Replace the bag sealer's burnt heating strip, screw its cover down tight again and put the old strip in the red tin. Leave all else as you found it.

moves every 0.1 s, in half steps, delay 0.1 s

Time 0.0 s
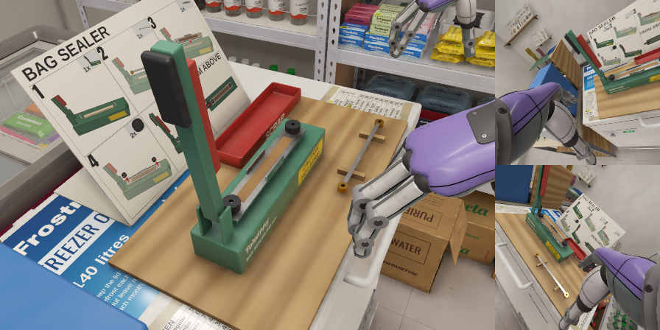C541 R574587419500600500401500514096t515488623i521606624m504606625r487607622e650582448 L536570309500600500599500487096t515512623i521394624m504394625r487393622e562564243

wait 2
Ri501500500r500489501
Ri502500500m501500500r500458494
Rm502500500r502436467
Rm502500500r503448447
Ri501500500r502476456
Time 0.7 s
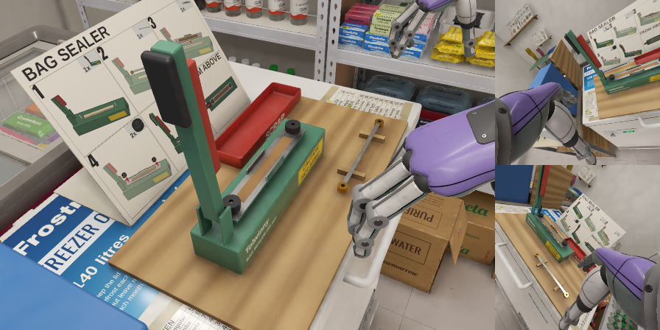C541 R574587419500600500401500514096t515488623i523605624m505606625r488564614e650582448 L536570309500600500599500487096t515512623i521394624m504394625r487393622e562564243

Rr501496478
Rr500499493
Rr500500495
Rr500501496
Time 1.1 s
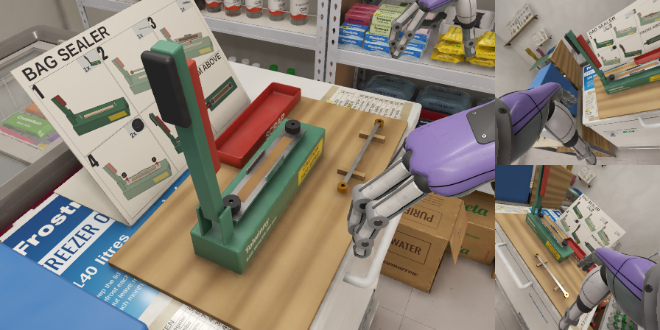C541 R574587419500600500401500514096t515488623i524605624m506606625r490539570e650582448 L536570309500600500599500487096t515512623i521394624m504394625r487393622e562564243

R499502503498502501500
R497504504496504500500
R496506506495504498500
R493508508493506499500
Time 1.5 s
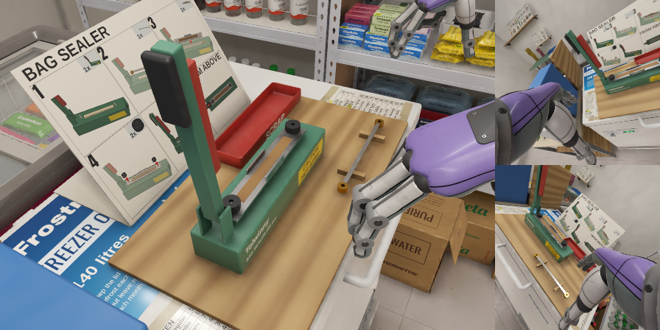C541 R574587419500600499401500515096t515488623i524605624m506606625r490540566e650583448 L536570309500600500599500487096t515512623i521394624m504394625r487393622e562564243

R491512509489508501500e494520501 Le500498500
R489514510489510501500e491524500
R485516510487512500500e491524500
R481520507484512499500e484526499
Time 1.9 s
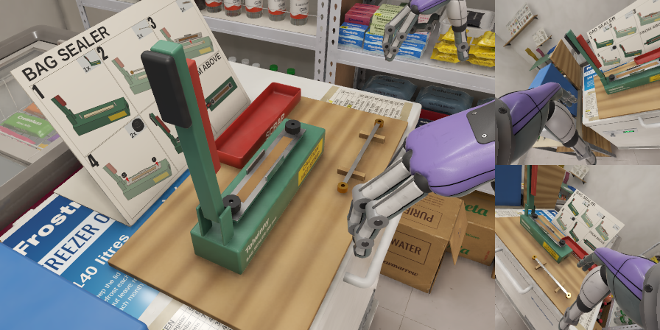C541 R572589421500600491402502521096t515488623i524605624m506606625r490540566e649586448 L536570309500600500599500487096t515512623i521394624m504394625r487393622e562564243

R478522504484512499500e477528498
R472524502483512497500e479526499
R468524498483510497500e474524497
R463526493485510496500e460526495
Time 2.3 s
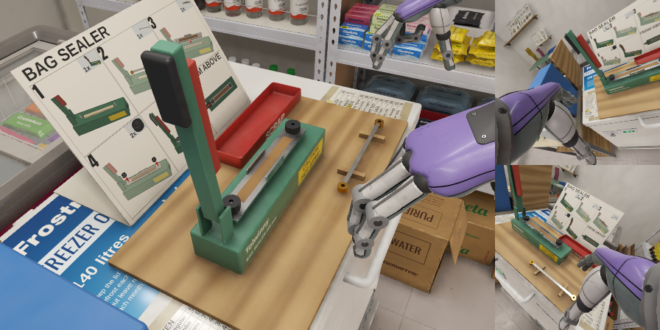C541 R567594421500598479405507529096t515488623i524605624m506606625r490540566e645592447 L536570309500600500599500487096t515512623i521394624m504394625r487393622e562564243

R460524486485510496500e460524495
R455522479487508495500e455520493
R450520473488506494500e447514492
R447518468491506495500e445504491
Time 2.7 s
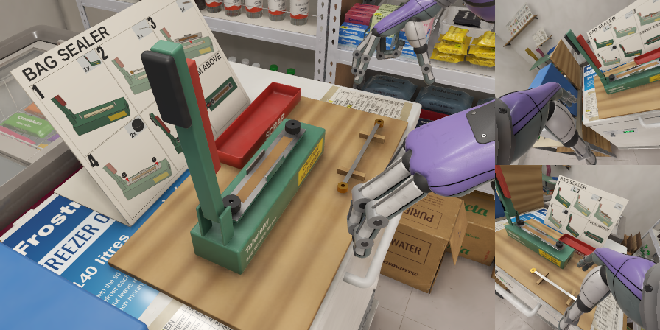C541 R558599418502595467407514535096t515488623i524605624m506606625r490540566e636596446 L536570309500600500599500487096t515512623i521394624m504394625r487393622e562563243

R447514463496506495500e444498489
R448508460497504495500e443490487
R450504460502504495500e442482485
R450502460506506495500e444476485
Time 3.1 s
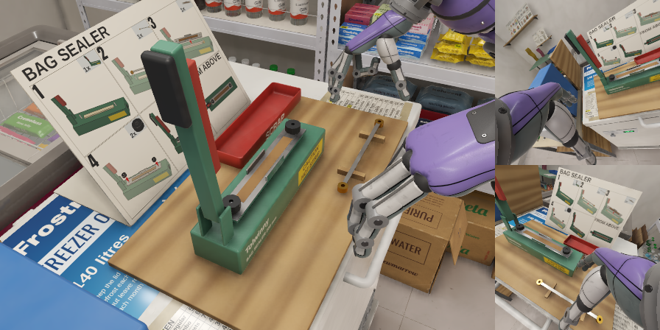C541 R546602410505593463409520537096t515488623i524605624m506606625r490540566e623596444 L536570309500600500599500487096t515512623i521394624m504394625r487393622e562564243

R453498462509506496500e448468485
R457494465513506498500e452462483
R461490470513506500500e456460481
R464486475515508499500e460454481
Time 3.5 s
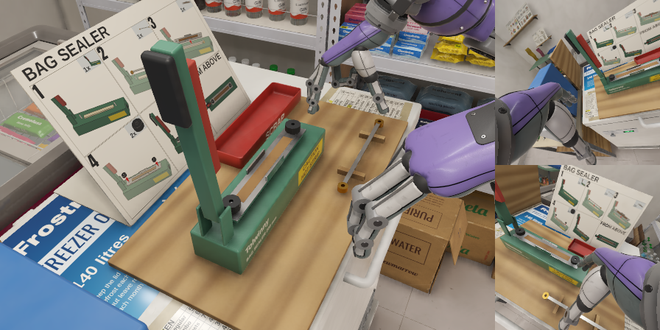C541 R536602402507595469412520542096t515488623i524605624m506606625r490540566e610589440 L536570309500600500599500487096t515512623i521394624m504394625r487393622e562564243

R467484482518508500500e467450482
R471482490519508502500e474450483
R474482492517510503500e476456483
R477480498517510503500e481458483 Le500500500
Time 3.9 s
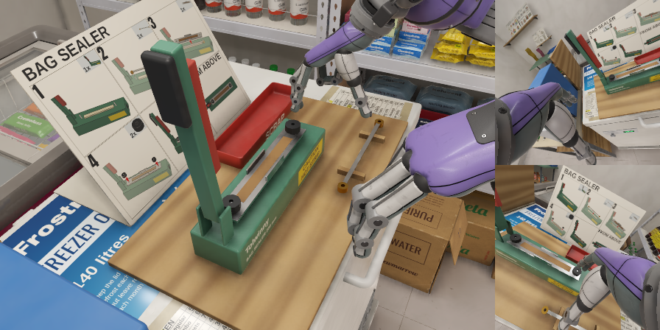C541 R528599398506598481414515550096t515488623i524605624m506606625r490540566e603579436 L536570309500600500599500487096t515512623i521394624m504394625r487393622e562563243

R481480502518510505500e489458485
R486480504515508504500e492464488
R488484503512508503500e492472488
R491486504511506504500e496476491
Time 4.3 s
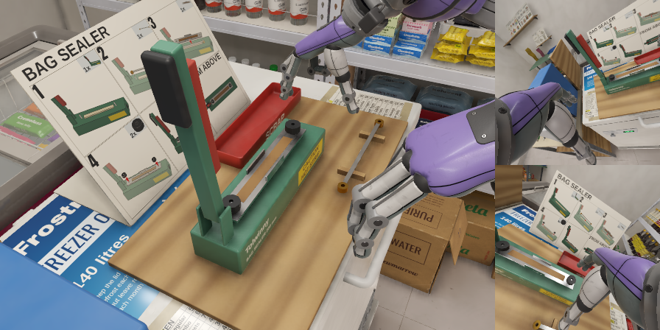C541 R524594399502600494418506557096t515488623i524605624m506606625r490540566e599570432 L536570309500600500599500487096t515512623i521394624m504394625r487393622e562564243

R494488505508504503500e499480494
R495492504505504502500e501488497
hold
hold
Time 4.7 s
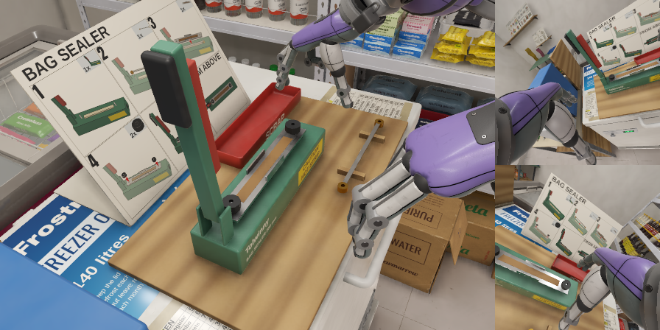C541 R522592400500600500421500561096t515488623i524605624m506606625r490540566e598566431 L536570309500600500599500487096t515512623i521394624m504394625r487393622e562564243

hold
R492514506500510500500t500505501i500491501m500494500
R483530515500520500500t500511501i500486501m500489500
R478540519500526500500t500511501i500486500m500488500
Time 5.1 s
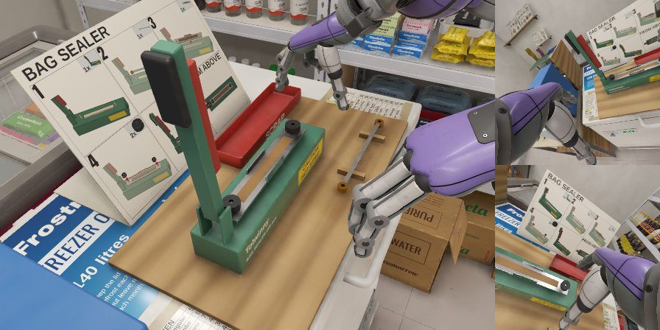C541 R522593401500600500423500563096t515489623i524603625m506605625r490540566e598566430 L536570309500600500599500487096t515512623i521394624m504394625r487393622e562564243

R476544520501530502500t500513500i500489500m500488500
R478546519501532502500t500512500i500488500m500488500
R480548518500530500500t500513500i500487500m500488500
R486544513500524500500t500513500i500488500m500488500
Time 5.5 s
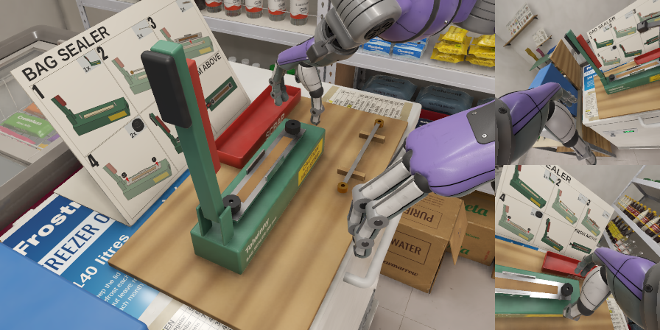C541 R516604405500600500441500580064t515506624i524583625m506587625r490540566e593570428 L536570309500600500599500487096t515512623i521394624m504394625r487393622e562564243

R494540505500518500500t500511500i500495500m500488500e489512492
R498528501t500508500i500496500m500495500e497506499
R500518500t500502500m500495500e501504502
R500510500t500498500i500499500m500499500
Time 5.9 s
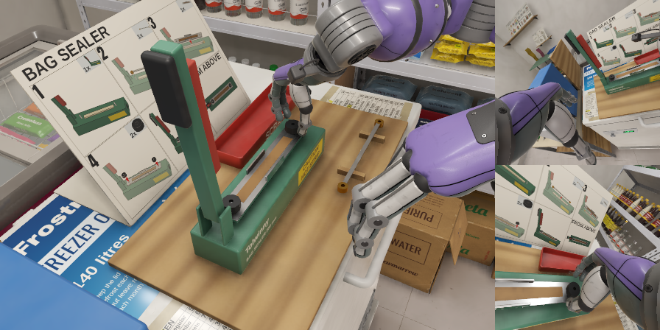C541 R515611407500600500450500586041t515519624i524575625m506576625r490540566e591572426 L536570309500600500599500487096t515512623i521394624m504394625r487393622e562564243

R500504500t500507499i500496499m500494499r500500499
Rt500502500i500499500m500499500r500500501
Rt500507499i500497500m500497499r500500499
Rt500498500i500502500m500502500r500500501
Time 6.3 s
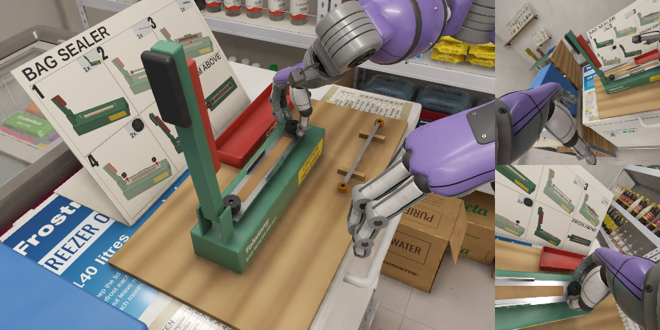C541 R515612407500600500449500586034t515523624i524571625m506572625r490540566e591573426 L536570309500600500599500487096t515512623i521394624m504394625r487393622e562564243

Ri500501500
Rt500500501i500498501m500498501
Rt500504500i500496500m500496500
Ri500495500
Rt500505500i500494500m500495500
Rt500499500i500495500m500496500
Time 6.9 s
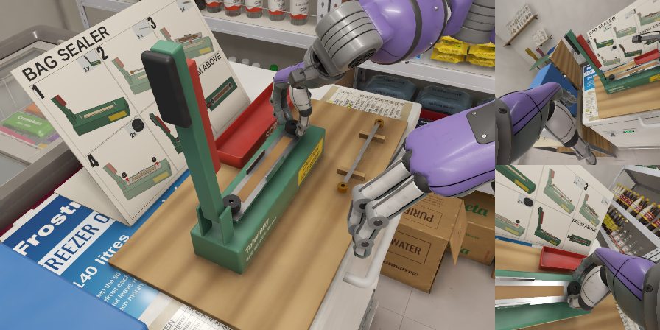C541 R515612407500600500449500586030t515524624i524569625m506569625r490540566e591573426 L536570309500600500599500487096t515512623i521394624m504394625r487393622e562564243

Ri500495500m500496500
Ri500494500m500495500
Ri500495500
Ri500494500m500496500
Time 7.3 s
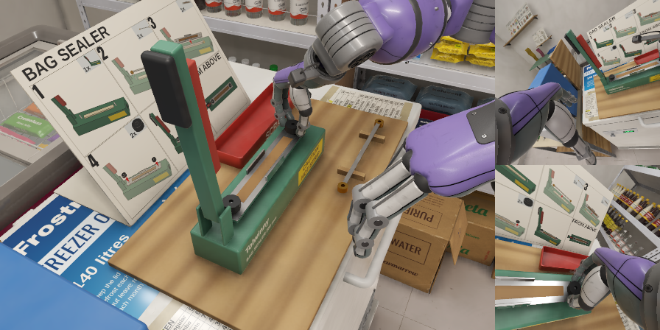C541 R515612407500600500449500586026t515523624i524563626m506564625r490540566e591573426 L536570309500600500599500487096t515512623i521394624m504394625r487393622e562564243

Ri500499499m500495500
hold
Rm500495500
Rt500505499i499496499m500498499
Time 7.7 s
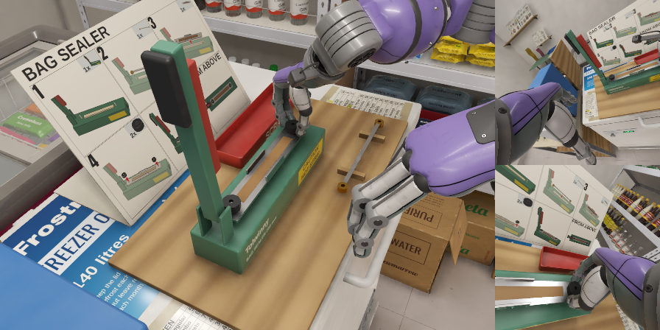C541 R515612407500600500449500586023t515522624i524561626m506559625r490540566e591573426 L536570309500600500599500487096t515512623i521394624m504394625r487393622e562564243

Rt501514497i499492498m500495497r500500497
Rt502522495i498489497m500491495
Rt502520495r500500497
R500500500500498500500i498488496m499491496r500500497
R499502498500484500500r500500497
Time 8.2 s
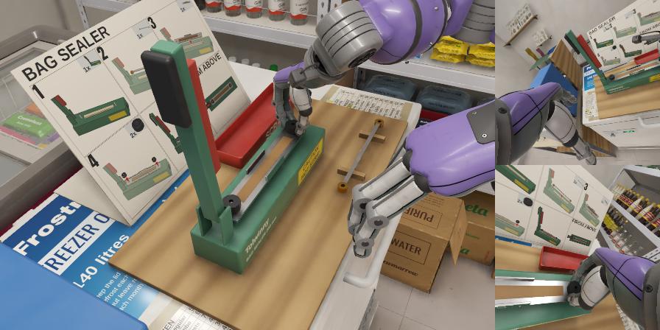C541 R515612407500600500449500586019t515526624i524560626m506558625r490540563e591573426 L536570309500600500599500487096t515512623i521394624m504394625r487393622e562564243

R501504497500470500500r500500497
R501504497500464500500m500491496r500500497
R501504497500462500500t502521493i497486495m500490495
R501504497500460500500t502524493i497485495m500489495r500501497
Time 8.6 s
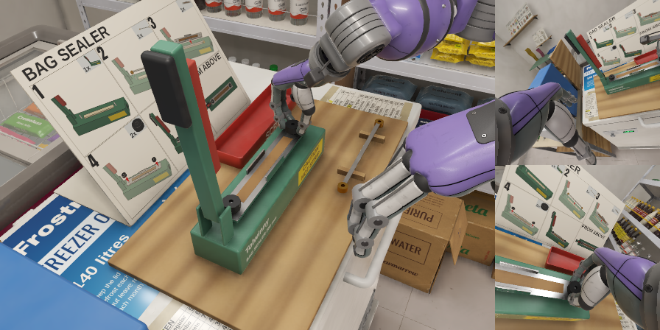C541 R515612407500600500432499573018t515526624i524560626m506558625r490540559e594574429 L536570309500600500599500487096t515512623i521394624m504394625r487393622e562564243

R501504497500462500500t502527491i497484494m500487494
R501502497499462498500t502526491r500501498
R502504499499462498500i497483493r500501499e524500517
R502504499498462501500
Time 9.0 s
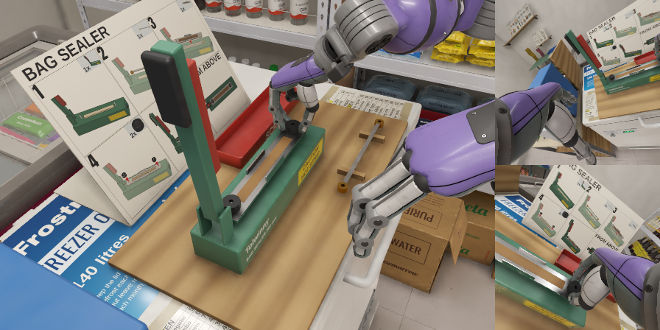C541 R515612406500600500415500553018t515527624i525561626m507558625r490541557e599575433 L536570309500600500599500487096t515512623i521394624m504394625r487393622e562564243

R502504499498462501500
R502504499500462500500t503526491r500501499
R504504498499464498500
R504504498499478498500
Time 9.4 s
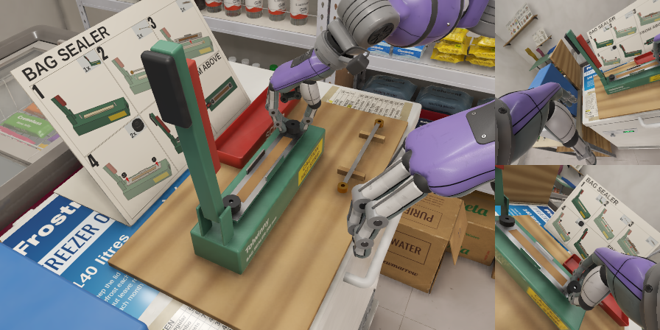C541 R514612406499600500403499524017t515527624i525560626m507558625r490543556e604576436 L536570309500600500599500487096t515512623i521394624m504394625r487393622e562564243

hold
R504504498500498500500
hold
hold
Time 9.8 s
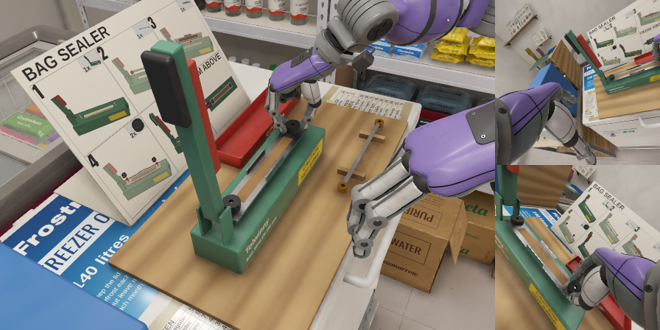C541 R514612406499600500401499517017t515527624i525560626m507558625r490543556e605577437 L536570309500600500599500487096t515512623i521394624m504394625r487393622e562564243

R507504510499516498500t503520494i497487495m499490495
R512504521499532498500t501507499i499496499m500496499
R523504520501538497500t499499500i499500500m500501500
R530504512501536497500t497498500i499500500m500502500
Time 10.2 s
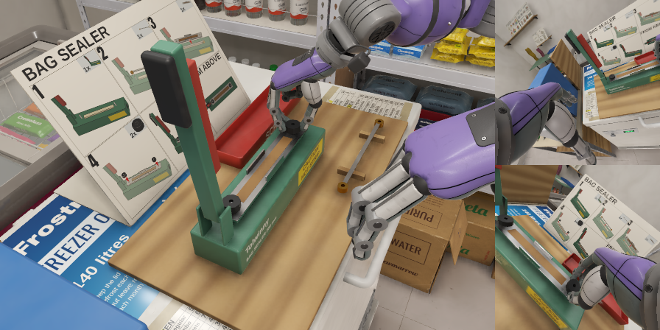C541 R515612408499600499405499531018t518528624i526564626m507558625r490543556e605577437 L536570308500600500599500487096t515512623i521394624m504394625r487393622e562564243

R513504481501530497500t498495500i498497499m500503500e478488486
R484502452501522497500t500495500i499495498m500504500e451484468
R452502465501510497500t500494500i499497498m500507500r500499502
R438502490500502500500t500493500i498503498m500510499r500499505
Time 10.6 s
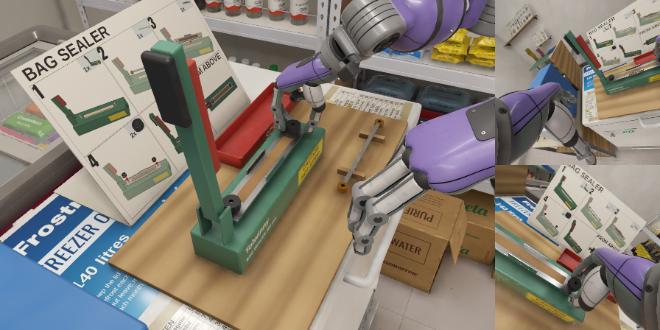C541 R515612405499600500413499550028t515524624i526567626m506566626r490543556e602575435 L536570310500600500599500487096t515512623i521394624m504394625r487393622e562564244

R473502517t500497500m500509499r500497506
R517500532t500500501m500506500r500498506
R526500545m500501500r500499505
R520500551t494504500r500500504
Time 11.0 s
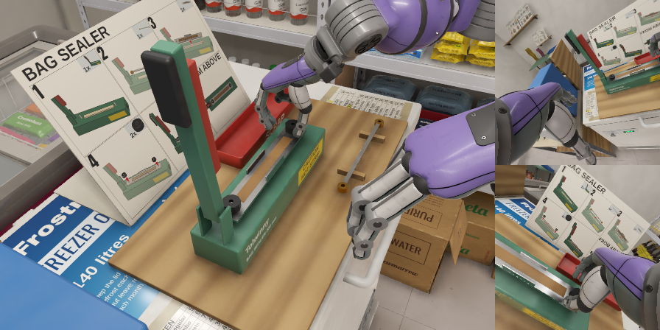C541 R512612407499600500413499550042t521516625i524572625m507574625r490540562e598575432 L536570309500600500599500487096t515512623i521394624m504394625r487393622e562564243

R542502524t492509499
R566502486t496509499m500499500e544496528
R535500461t500502500
R484498452499500498500t502499500
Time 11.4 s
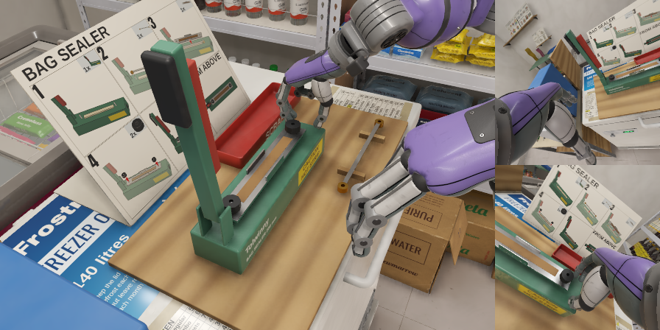C541 R522613409499600500413499550035t513523624i524573625m507573625r490540566e607576438 L536570309500600500599500487096t515512623i521394624m504394625r487393622e562564243

R465500441
R469500435i501493500
R457500479
R443500534i500499500m500493499
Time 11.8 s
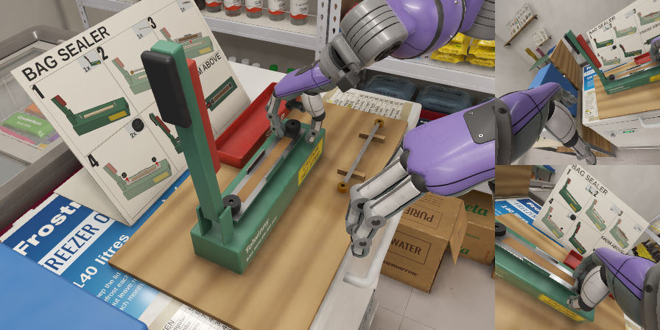C541 R515612399500600500413500550037t515521624i524572625m507575626r490540566e598575433 L536570309500600500599500487096t515512623i521394624m504394625r487393622e562564243

R471500551m500498500
R510500544e525498519
R523500544t497501500m500501500e531496523
R522500547t491503500
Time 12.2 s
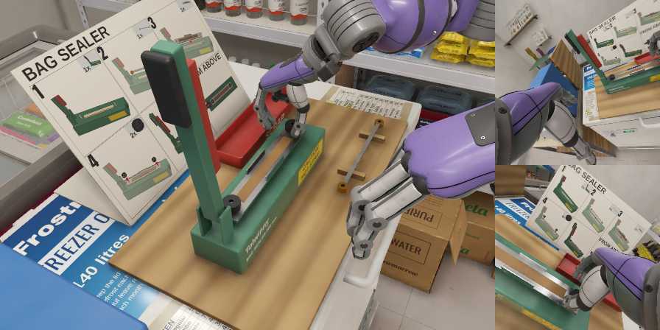C541 R511612407500600499413500549040t524517625i524572625m507572625r490540566e598575432 L536570309500600500599500487096t515512623i521394624m504394625r487393622e562564243

R548502526t489509499
R568502490t493511499
R535498461t499503499
R483498450t502499500
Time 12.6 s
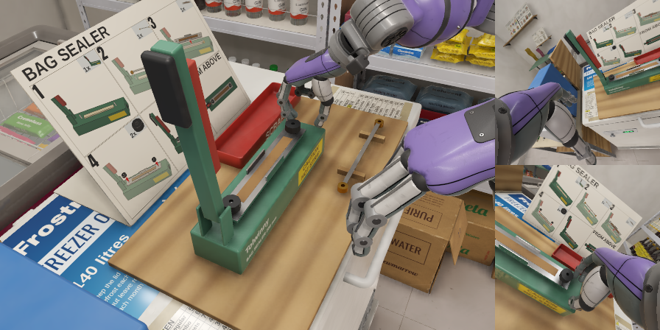C541 R522612410499600500413499550034t512523624i524572625m506573625r490540566e607576438 L536570309500600500599500487096t515512623i521394624m504394625r487393622e562564243

R465500441
R467502436i501494500e451488466
R455500479i500494499e465490472
R443498534i500499500m500493499
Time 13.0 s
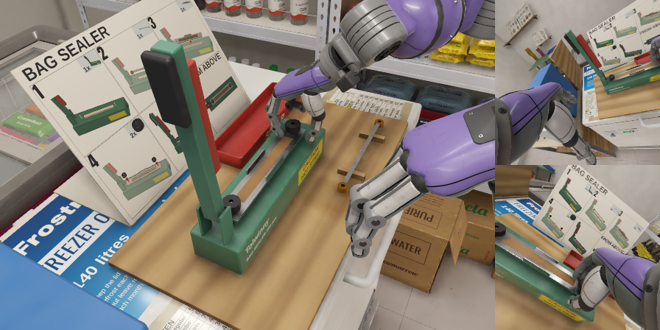C541 R515612399500600500413500550038t514521624i524573625m506576626r490540566e598574433 L536570309500600500599500487096t515512623i521394624m504394625r487393622e562564243

R471500551
R512502543m500499500
R523500544
R521502550t492504500m500501500
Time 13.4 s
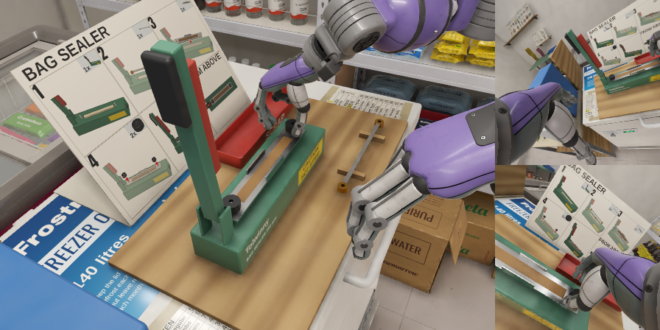C541 R511612407500600499413500549041t522516625i524572625m506572625r490540566e598575432 L536570308500600500599500487096t515512623i521394624m504394625r487393622e562564243

R545502525t491509499
R569502487t495510499
R535500461t500502500e510494506
R483498450e468488480
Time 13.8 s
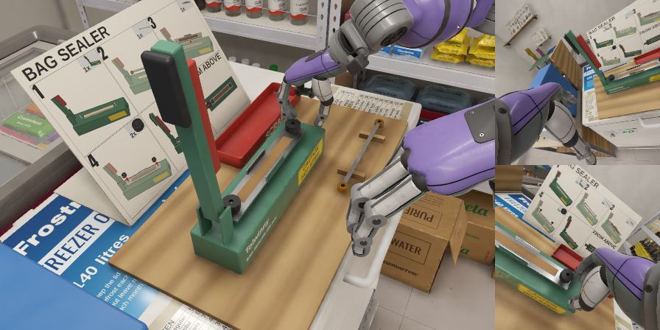C541 R522612409499600500413499550034t513523624i524572625m506573625r490540566e606576438 L536570309500600500599500487096t515512623i521394624m504394625r487393622e562564243

R465498439t502498500
R467500436
R456500481i500494499m501495499
R444500536i500499500m501492499
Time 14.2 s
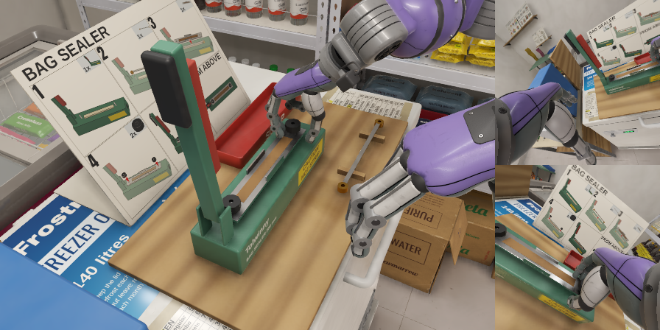C541 R515612399500600500413500550038t515521624i524573625m506576626r490540566e598574432 L536570309500600500599500487096t515512623i521394624m504394625r487393622e562564243

R471500551m500498500
R509500542
R522500543t497502500
R518500547t492504500m500501500e527498520
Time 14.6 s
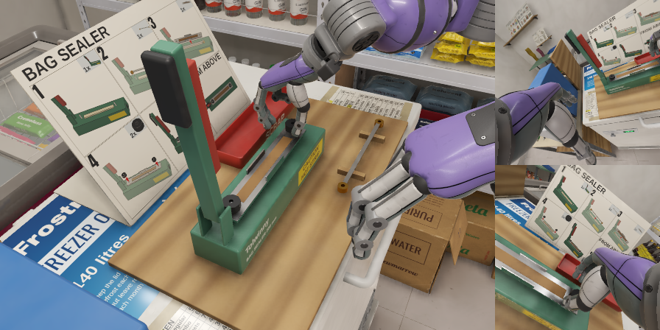C541 R511612407500600499413500549041t522516625i524572625m506572625r490540566e597575432 L536570308500600500599500487096t515512623i521394624m504394625r487393622e562564243

R514502516t490509499e516494510
R515502471t494512499
R511500464t499505499
Rt502501500
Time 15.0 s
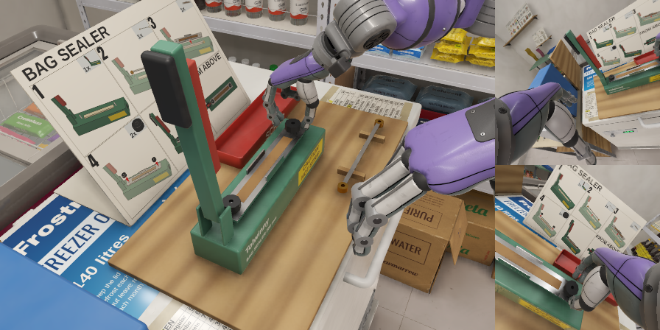C541 R514612409500600500413500550035t512522624i524572625m506572625r490540566e601575434 L536570309500600500599500487096t515512623i521394624m504394625r487393622e562564243

R500500500t502498500
R498500501t502498500
R500500500t501498500
R506500508
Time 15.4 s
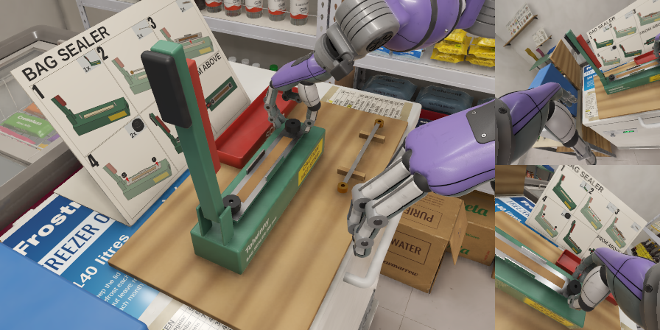C541 R515612407500600500413500550035t514522624i524572625m506572625r490540566e601575434 L536570309500600500599500487096t515512623i521394624m504394625r487393622e562564243

R512500516
R520500515
R523500502
R503500474
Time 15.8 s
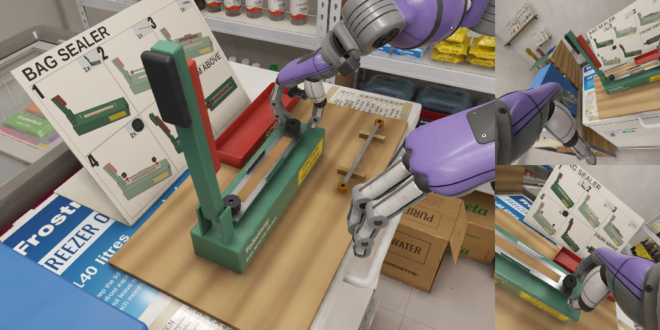C541 R518612409500600500413500550036t515521624i524572625m506573625r490540566e603575436 L536570309500600500599500487096t515512623i521394624m504394625r487393622e562564243

R475500452
R447500468
R436500501e459494469
R476500525e493494494
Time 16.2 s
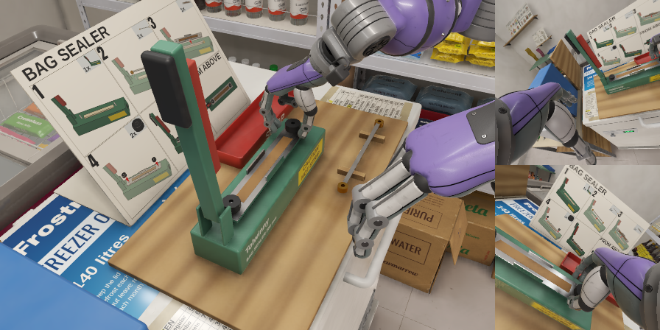C541 R513612403500600500413500550036t515521624i524573626m506573625r490540566e598575432 L536570309500600500599500487096t515512623i521394624m504394625r487393622e562564243

R517500532
R523500544
R518500551t493504500
R532502525t491509499
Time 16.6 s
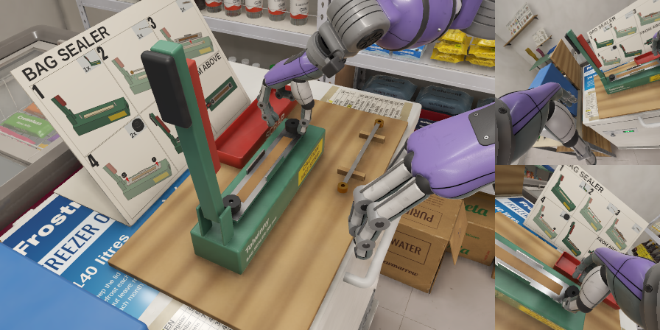C541 R512612408500600500413500549043t521514625i524572625m506573625r490540566e599575433 L536570309500600500599500487096t515512623i521394624m504394625r487393622e562564243

R544502481t495511499
R521498450t500502500
R482498444t502499500
R448502469e453490467
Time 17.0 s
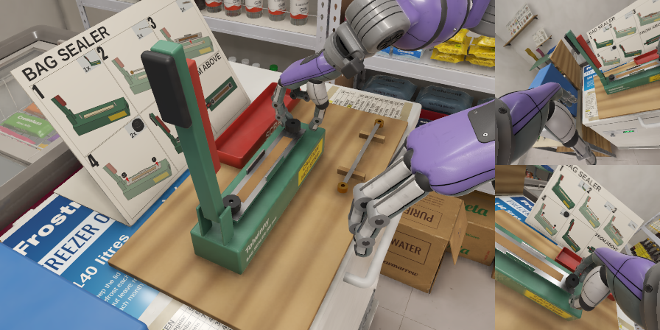C541 R517612405499600500413499550036t513523624i524575626m506573625r490540566e603575436 L537570309500600500599500487096t515512623i521394624m504394625r487393622e562564243

R437502503
R476498525
R517500532
R525500543
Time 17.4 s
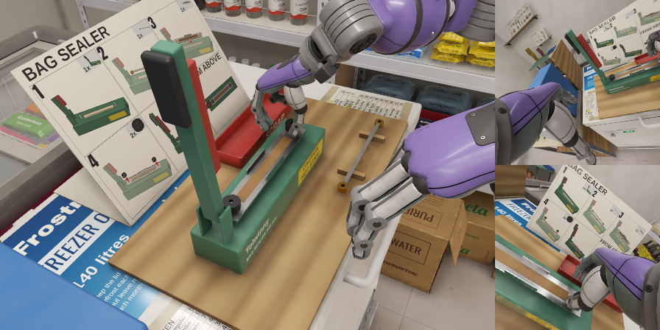C541 R509612405500600500413500550037t517520624i524572625m506573625r490540566e596574431 L536570309500600500599500487096t515512623i521394624m504394625r487393622e562564243

R518500551t493502500
R530502526t491508499
R544502486t494510499
R523500451t499503500e497490499
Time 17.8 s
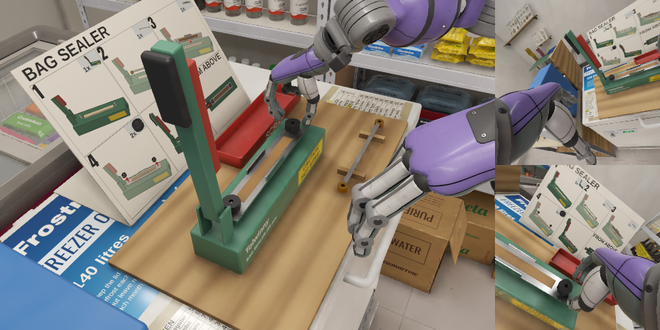C541 R516612411500600500413500550037t514521624i524572625m506573625r490540566e603576435 L536570309500600500599500487096t515512623i521394624m504394625r487393622e562564243

R483498442t501500500
R448500469t502498500
R439502507t502499500
R474500525
